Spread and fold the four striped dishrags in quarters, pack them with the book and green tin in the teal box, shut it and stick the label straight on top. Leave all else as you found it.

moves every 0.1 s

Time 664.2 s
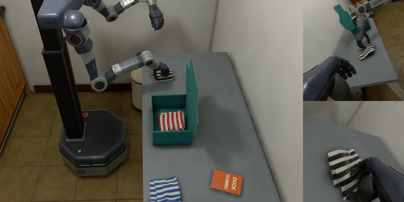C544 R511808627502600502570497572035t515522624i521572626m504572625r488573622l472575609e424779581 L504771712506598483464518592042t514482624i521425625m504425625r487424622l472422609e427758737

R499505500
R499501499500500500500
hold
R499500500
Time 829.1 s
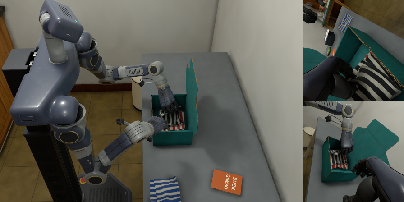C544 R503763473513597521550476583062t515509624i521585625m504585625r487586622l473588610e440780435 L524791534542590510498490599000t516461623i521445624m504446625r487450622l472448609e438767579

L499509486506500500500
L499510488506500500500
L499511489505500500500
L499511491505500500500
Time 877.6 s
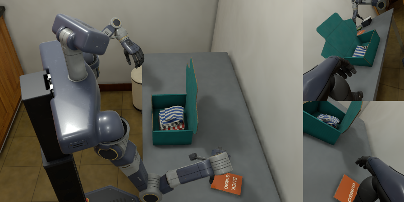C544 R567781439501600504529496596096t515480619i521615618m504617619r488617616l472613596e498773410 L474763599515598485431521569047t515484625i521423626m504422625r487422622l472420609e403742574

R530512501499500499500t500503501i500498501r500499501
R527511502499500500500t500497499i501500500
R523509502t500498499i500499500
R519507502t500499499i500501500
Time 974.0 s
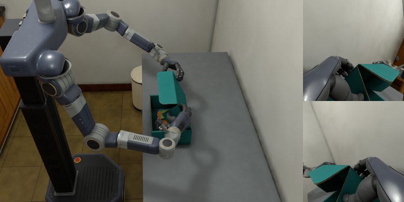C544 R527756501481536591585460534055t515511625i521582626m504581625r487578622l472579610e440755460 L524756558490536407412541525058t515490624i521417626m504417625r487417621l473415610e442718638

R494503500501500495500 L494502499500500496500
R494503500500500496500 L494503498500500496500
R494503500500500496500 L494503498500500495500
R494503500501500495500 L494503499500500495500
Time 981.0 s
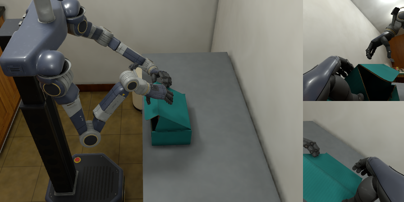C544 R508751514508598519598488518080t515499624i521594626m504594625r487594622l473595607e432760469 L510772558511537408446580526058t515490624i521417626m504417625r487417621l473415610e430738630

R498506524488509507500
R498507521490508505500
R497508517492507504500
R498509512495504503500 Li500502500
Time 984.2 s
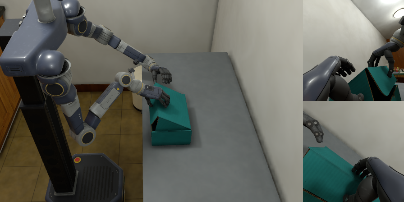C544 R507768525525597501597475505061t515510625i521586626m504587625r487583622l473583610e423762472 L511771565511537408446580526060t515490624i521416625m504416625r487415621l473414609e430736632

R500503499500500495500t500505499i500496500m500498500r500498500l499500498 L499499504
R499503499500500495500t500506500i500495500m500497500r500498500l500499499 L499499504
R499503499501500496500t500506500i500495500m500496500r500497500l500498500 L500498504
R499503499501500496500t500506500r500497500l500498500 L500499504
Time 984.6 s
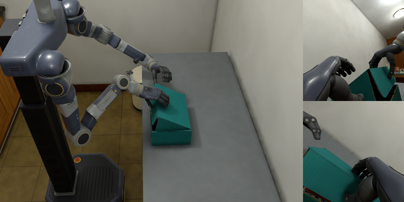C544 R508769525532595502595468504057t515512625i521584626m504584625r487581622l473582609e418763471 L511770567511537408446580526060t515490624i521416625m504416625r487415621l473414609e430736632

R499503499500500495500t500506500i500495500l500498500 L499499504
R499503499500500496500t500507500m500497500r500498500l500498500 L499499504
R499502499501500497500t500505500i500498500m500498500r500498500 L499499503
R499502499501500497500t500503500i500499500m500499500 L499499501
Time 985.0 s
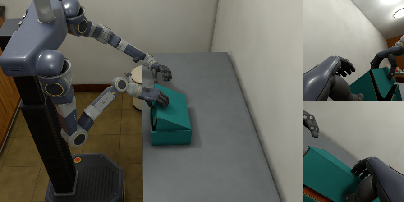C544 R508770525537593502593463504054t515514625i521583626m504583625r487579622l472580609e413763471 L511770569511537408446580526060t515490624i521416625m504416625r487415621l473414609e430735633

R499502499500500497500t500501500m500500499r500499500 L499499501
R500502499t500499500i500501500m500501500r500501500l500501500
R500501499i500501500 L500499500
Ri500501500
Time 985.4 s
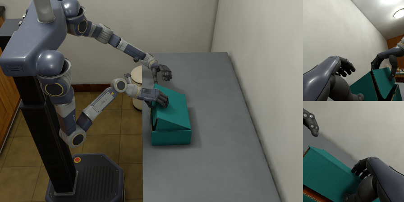C544 R508771525539592502592461505056t515512625i521583626m504583625r487580622l472581609e412763471 L511770570511537408446580526060t515490624i521416625m504416625r487415621l473414609e430735633

Ri500499500m500499500
Ri500499500
Rt500502500
R500501499500500499500
R499502499500500498500t500501500i500500499r500501500l500502500
R499504498501500497500i500499500m500499500r500502500l500503500
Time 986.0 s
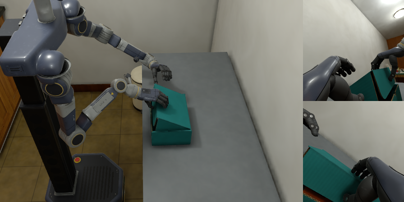C544 R508771525540592502592460505056t515512625i521583625m504583625r487580622l472582609e411763471 L511770569511537408446580526060t515490624i521416625m504416625r487415621l473414609e430735633

R499505498501500496500r500501500l500501500
R498505498500500496500t500506500i500498500r500496500l500497500
R498506499500500496500t500509499i500496500m500498500
R498506499500500496500
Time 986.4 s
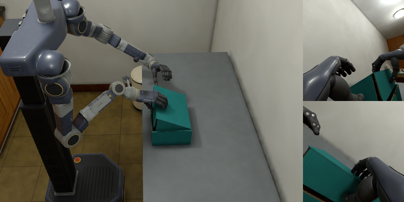C544 R507773525545589502589455505054t515513625i521582625m504582625r487579622l472581609e406763471 L511770569511537408446580526060t515490624i521416625m504416625r487415621l473414609e430735633

R498506499501500497500t500505500i500498500r500499500l500499500
R497507499501500497500t500500501i500499500m500499500r500501500l500501500
R497507499500500497500t500499500i500501500m500501500r500501500l500501500
R497506499500500498500t500499500
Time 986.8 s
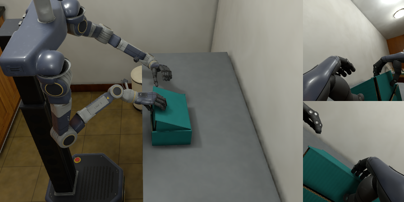C544 R507775525549587502587450504055t515512625i521582626m504582625r487579622l472581609e402763470 L511770569511537408446580526060t515490624i521416625m504416625r487415621l473414609e430735633

R497505499500500498500
R497505499500500498500
R498505499500500498500
R498504499
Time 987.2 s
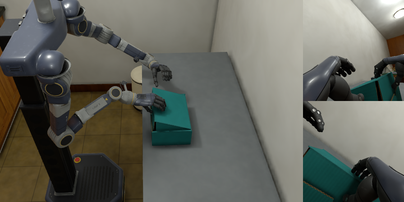C544 R506777525552585502585448504057t515510625i521583626m504583625r487580622l472581609e399762470 L511770569511537408446580526060t515490624i521416625m504416625r487415621l473414609e430735633

R498503499501500499500t500502500
Ri500499500
Rm500499500
R500500499t500503500r500499500
Rt500504500i500498500l500499500
Rt500505500
Rt500502500i500499500l501500500
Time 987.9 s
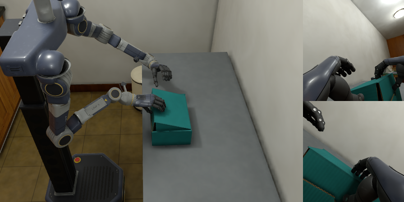C544 R505778525553585503585447504057t515511625i521583626m504583625r487580622l472580609e398762470 L511770569511537408446580526060t515490624i521416625m504416625r487415621l473414609e430735633

R499500499500500501500t500499500i500501500m500501500r500501500l500501500
R498500499499500502500i500502500l500502500
R498500499499500503500i500501500
R497499499500500504500t500498500i500501500m500502500r500502500l500502500
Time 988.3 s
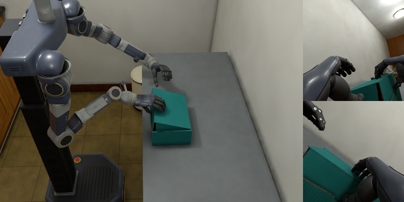C544 R505778525549587502587450505060t515509625i521585625m504585625r487581622l472582609e399762470 L511770569511537408446580526060t515490624i521416625m504416625r487415621l473414609e430735633

R496499499500500504500t500495500i500504500m500505500r500505500l500505500
R496500499500500505500i500505500m500505500r500505500l500504500
R496500499500500505500t500496500i500505500m500505500r500506500l500504500
R495501499500500505500t500497500i500504500m500504500r500506500l501504500
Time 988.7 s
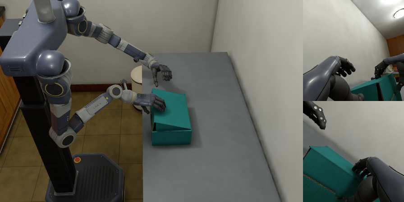C544 R503778525543590502590457505072t515504625i521591625m504591625r487588622l472588609e401763470 L511770569511537408446580526060t515490624i521416625m504416625r487415621l473414609e430735633

R495502499500500505500t500496500i500505500m500505500r500506500l501505499
R496504499500500505500l501504499
R496505499499500505500l500504499
R496505499499500504500
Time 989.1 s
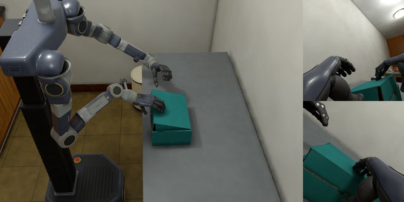C544 R501779525537593501593463505080t515501625i521596625m504596625r487593622l473592608e402763470 L511770569511537408446580526060t515490624i521416625m504416625r487415621l473414609e430735633

R497505499500500503500i499498500m500499500
R497506498m500498500
R497506498500500502500i500497500m500497500
R498505499t500502500m500499500r501498500l499500500
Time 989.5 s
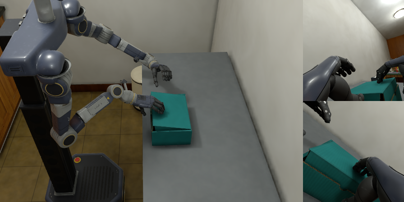C544 R501782525534594501594466505080t515501625i521595625m504596625r487593622l473593608e402763470 L511770569511537408446580526060t515490624i521416625m504416625r487415621l473414609e430735633

R498505499t500507500i500496501m500498500
R498505499500500501500t500507500i500495501m500497500r500501500l500503499
R498506499500500502500t500497499i500498500
R498505499t500494500m500496500
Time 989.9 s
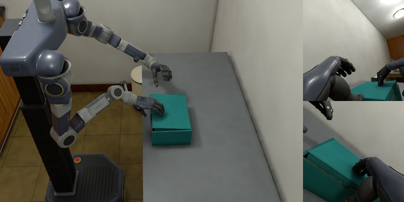C544 R500784525532595501594468505076t515504624i521594625m504595625r487593622l473594607e402763470 L511770569511537408446580526060t515490624i521416625m504416625r487415621l473414609e430735633

R498504499500500501500i500499500
R498504499
R498503499500500501500m500496501
R498502499
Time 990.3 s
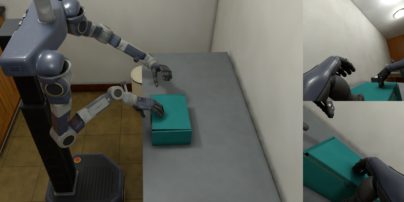C544 R500786525532595501595468505079t515500625i521593625m504595625r487593622l473595607e402763470 L511770569511537408446580526060t515490624i521416625m504416625r487415621l473414609e430735633

R499501499
Rm500496500
hold
Rm500495500
hold
R499501499
hold
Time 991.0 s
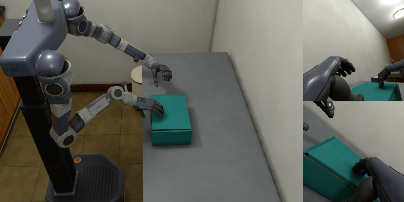C544 R500786525532595501595468505078t515500625i521593625m504594626r487593622l473595607e402763470 L511770569511537408446580526060t515490624i521416625m504416625r487415621l473414609e430735633

R499501499
R499502499
hold
R498502499
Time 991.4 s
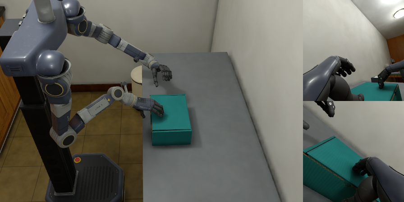C544 R500786525532595501595468505078t515500625i521593625m504593626r487593622l473595607e401763470 L511770569511537408446580526060t515490624i521416625m504416625r487415621l473414609e430735633

R498502499
R499502499
R499503499501500501500
Rm500497499
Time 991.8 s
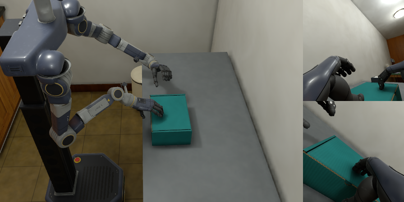C544 R500787525531595501595469505078t515500625i521593625m504592626r487593622l473595607e401763470 L511770569511537408446580526060t515490624i521416625m504416625r487415621l473414609e430735633

R499502499
R499502499m500498500
R499502499
R499502499
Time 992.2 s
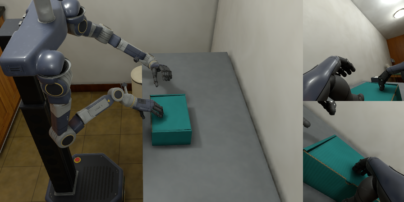C544 R500788525531595502595469505077t515500625i521593625m504592625r487593622l473595607e401763470 L511770569511537408446580526060t515490624i521416625m504416625r487415621l473414609e430735633

R499502499m500499500
R499502499
R499503499
Rm500500501
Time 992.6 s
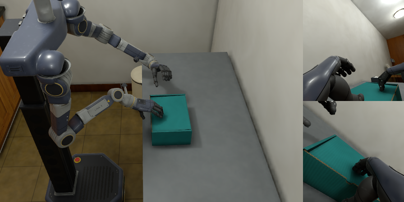C544 R499789525531595502595469505078t515500625i521593625m504592625r487593622l473595607e400763470 L511770569511537408446580526060t515490624i521416625m504416625r487415621l473414609e430735633

R499503498
R499504498
hold
R500504499
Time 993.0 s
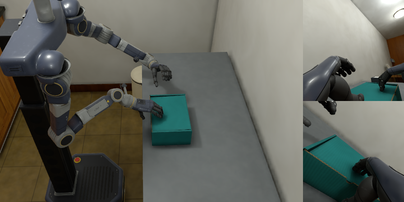C544 R499789525532595502595468505078t515500625i521593625m504593625r487593622l473595607e400763470 L511770569511537408446580526060t515490624i521416625m504416625r487415621l473414609e430735633

hold
hold
R500501499
R500498499t500501500l500499500
R500493499t500503500i500498500m500498500
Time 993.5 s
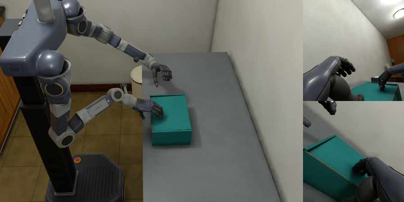C544 R499788525531595501595469505077t515501625i521593625m504592625r487593622l473594607e400763470 L511770569511537408446580526060t515490624i521416625m504416625r487415621l473414609e430735633

R500488499t500506501i500496501m500498500r500499500l500499500
R499484499t500509501i500495501m500497500 L498499499
R499484499t500505500i500497500r500498500l500499501
R499485498t500496499i500503499m500499500
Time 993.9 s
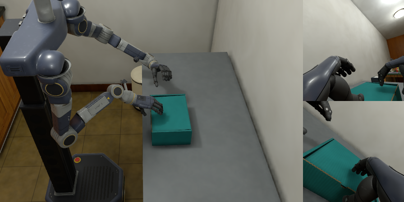C544 R499782525531595502595469505066t515508625i521588626m504590625r487592622l473594607e402763470 L511770569511537408446580526060t515490624i521416625m504416625r487415621l473414609e430735633

R500486497t500499500i500501500m500498500r500497500l500498501
R501486494500501500500t500498500i500501500m500499500
R501486492t500505500i500497500m500498500r500498500l500498501
R501487491500501499500t500497500i500502500m500499500
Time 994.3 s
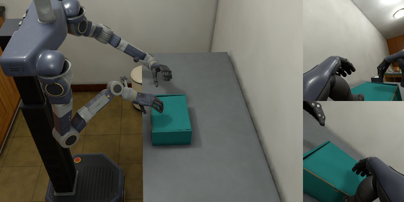C544 R500776523531595501595469504066t515507625i521589626m504588625r487589622l473591608e404763471 L511770569511537408446580526060t515490624i521416625m504416625r487415621l473414609e430735633

R501488489t500502500i500499500m500498500r500498500l500498501
R501489488500501499500t500499500i500498500m500499500
R501489489i500500499r500498500
R500492491500501499500t500504500i500498500m500498500l500499500
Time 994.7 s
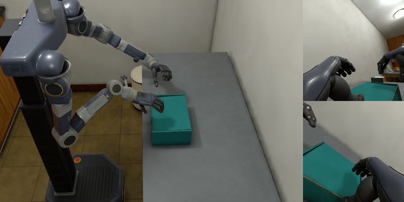C544 R501771518532595501595468503066t515506625i521588625m504587625r487587622l473590609e403763471 L511770569511537408446580526060t515490624i521416625m504416625r487415621l473414609e430735633

R500495493t500497499i500501500m500499500
R500497496t500501499i500497500
Rt500499500i500499500m500501500
Rt500503500i500499500m500499500
R499500499t500501500m500501500
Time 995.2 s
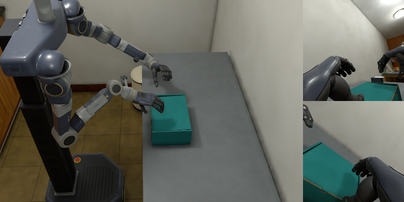C544 R501770517533595501595467502064t515507625i521587626m504586625r487587622l473589609e403763471 L511770569511537408446580526060t515490624i521416625m504416625r487415621l473414609e430735633

R499500498t500499500m500500499
R500497493501501499500t500499500i500499500m500501500 L499496500501500499500
R502494488501500498500i500501500r500498500l500499500 L499493500503501499500i500501500m500501500r500501500
R504492482500500496500t500505500i500498500m500499500 L500491501505502499500
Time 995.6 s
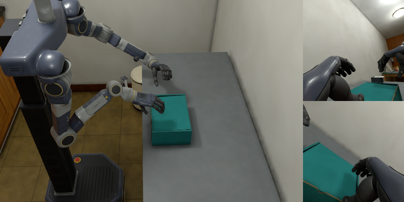C544 R502769514534594501594466502064t515507625i521586626m504587625r487587622l473588609e401763471 L511769570510539409447580528060t515490624i521416625m504416625r487415621l473414609e430734634

R506490476500500495500t500502500i500497500m500497500r500497500l500498500 L501488502506502499500t500499500r500502500l500501500
R507487469500500494500t500502500i500498500m500499500 L501485503507503499500t500494500i500503500m500501500r500501500
R508486464500500492500t500506500i500496500m500497500r500497500l500497500 L501483503508504499500t500499500i500501500r500502500l499502500
R510486459501500491500t500500499i501500500m500499500 L502481502510504498500t500496500i500503500m500502500
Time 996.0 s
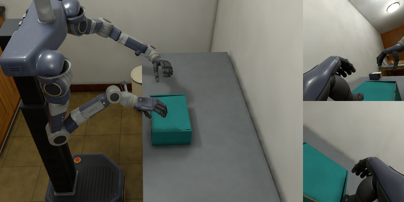C544 R506764502543590501590457502058t515511625i521584626m504584625r487584622l473586609e394762473 L512763571507549413450577539055t515487624i521418625m504417625r487417621l473415610e431727639

R511486455501500491500t500504500i500497500m500498500r500497500l500497500 L502480502511505498500t500499500m500503500r500502500l500502500
R511488454500500491500t500501500i500497500m500497500 L503480501511505498500t500496500m500501500
R512491454500500491500t500504500i500498500m500499500r500498500l500498500 L503480499511505498500t500499500i500502500m500503500r500502500l500502500
R512493453500500492500t500501500i500498500m500497500 L504480498512505498500t500497500i500502500m500501500r500502500e513468507
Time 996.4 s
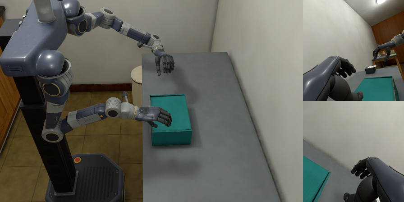C544 R511758482554584502584446502052t515514624i521581626m504582625r487581622l473583609e390761476 L513755573502563422456571555050t515485624i521420625m504419626r487419621l473417610e435715643

R511493452500500492500t500503500i500498500m500499500r500498500l500498500 L505480498512505498500t500499500m500503500r500503500l500502500e514467505
R510494452500500492500t500507500i500496500m500498500 L505480498512505498500t500497499i500501500m500501499l500502500
R511495452500500491500t500501500i500499500m500499500r500498500l500498500 L505480498512505497500t500499500i500502500m500503500r500503500
R511495452501500491500t500504500i500497500m500497500 L506480498512505497500t500497500m500501500l500502500
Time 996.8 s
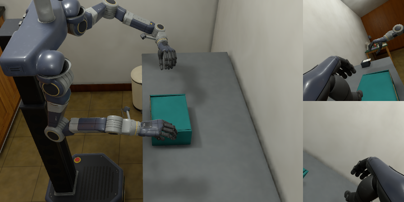C544 R517756460564577502577436502045t515519624i521578626m504580625r488579622l473580609e395762478 L516747573499576435463560571045t515482624i521422625m504422625r487422621l473420610e440700645

R510495452501500492500t500499500m500497500r500498500l500498500 L507481498512506498500t500499500i500503500m500503500r500502500
R511496452500500492500t500503500m500499500 L507482498512506498500t500497500i500501500m500501500l500502500
R511498452500500492500t500507499i500496500m500499500r500497500l500498500 L507484497513505498500t500494499i500503500m500502500r500502500l500503500
R510499452500500492500t500501500i500498500 L506485497513505498500t499500500i500501500m499500500
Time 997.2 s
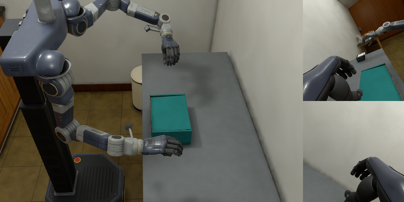C544 R522754439573568502568427501040t515522624i521575626m504578625r488577622l473578609e408763476 L520740573497587451472546584040t515479624i521425625m504424625r487424621l473422610e447687642

R510499453500500493500m500496500r500497500l500498500 L506486497513506498500t500496500i500503500m500502500r500503500l500503500
R511500453500500493500l500498500 L507487497513506497500t500502500i500499500m500501500
R511501453500501493500t500499500i500498500m500496500r500498500l500497500e531496480 L507488495513506497500t500496500i500502500m500501500r500503500l500503500
R510501454500501493500t500503500i500497500m499500500 L507489493513506498500t500500501i500502500m500503500
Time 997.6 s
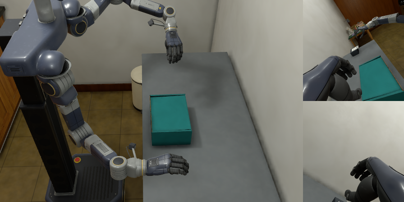C544 R528754418580560502560420501038t515521624i521573626m504573625r488574622l472576609e422762469 L523735572497595470482529594037t515478624i521426625m504425625r488427621l473425609e453676637

R510502455500500493500t500508499i500495499m500500499r500498500l500498500 L507489492513505498500t500499500i500501500m500501500r500502500l500502500
R510502458500500493500t500502500i500498500m500499500 L506491492513505497500t500494499i500503500m500502500
R508502462500500495500t500504499i500497499m500497500r500498500l500498500 L505493493512505498500t500499500i500499500m500500501r500502500l500502500e512491485
R506502468500500496500t500499500i500501500m500501500 L505494494510504498500t500497500i500501500m500501500r500501500e512499488
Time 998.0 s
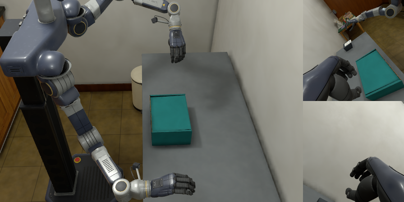C544 R532755399586551502551414501030t515525624i521569625m504572625r488572622l472574609e435757458 L526731569499599490490510599031t515474624i521429625m504427625r488430621l473427609e458668629

R505501474500501496500t500498500i500501500m500498500 L504496495508503499500t500502501i500502501m500503500r500501500e509498489
R504501481500501497500 L502497496506503499500t500499500i500501500m500502499
R502501487 L502497498504502499500t500494498i500504499m500503499
R501500494500500499500 L500498499502501499500t500501500i500501500m500502500
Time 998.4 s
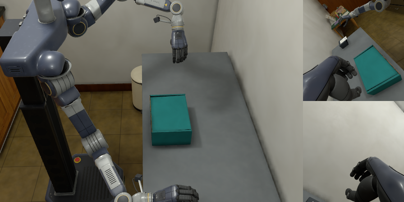C544 R535755389588547502547412500031t515524624i521570625m504571625r488571622l472573609e440753451 L529730567500600499494501600028t515473624i521431625m504430625r488431621l473428609e461666625

hold
hold
R498499501 L499499501
hold
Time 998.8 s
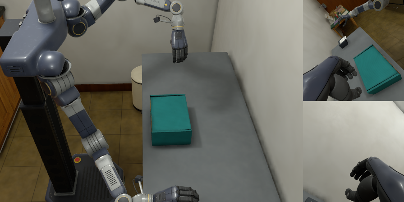C544 R535755389588547502547412501031t515524624i521570625m504570625r488571622l472573609e440753450 L529730567501600500495500600029t515475624i521431626m504431625r488431621l473428609e461666625

hold
hold
R499499501
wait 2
R499499501
hold
R499501501 L498501500
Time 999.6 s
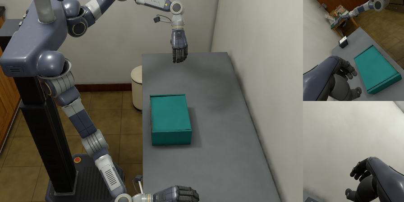C544 R535755389588547502547412501031t515524624i521570625m504570625r488571622l472573609e440753450 L529730567501600500495500600029t515475624i521431626m504431625r488431621l473428609e461666625

R499505501e500506500 L498506501e502508499
R499511500e500513499 L499512501e502515499
R499517500e500518499 L499517501e502520498
R499522500e501520500 L499522500e502523499
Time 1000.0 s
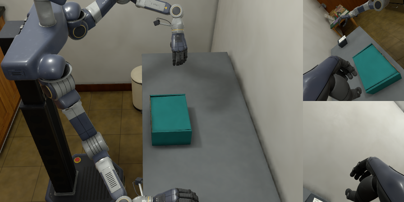C544 R535761389588547502547412501031t515524624i521570625m504570625r488571622l472573609e440758450 L528735567501600500495500600029t515475624i521431626m504431625r488431621l473428609e461671625

R499526501e501521500 L499526500e502525499
R499524501e501520500 L499524500e502524499
R499520500e500520500 L499520500e502522499
R499518500e500520500 L498519501e502521499
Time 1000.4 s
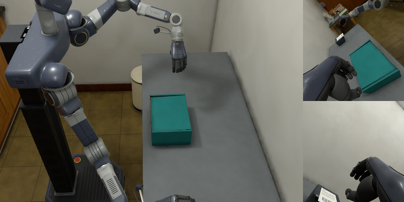C544 R535772389588547502547412501031t515524624i521570625m504570625r488571622l472573609e440767450 L529746567501600500495500600029t515475624i521431626m504431625r488431621l473428609e462682625

R498518500e501520500 L498519501e501521499
R499518501e501520500 L499519501e502522499
R499518501e500520500 L499519500e502521498
R499519501e500520500 L499520500e502521498
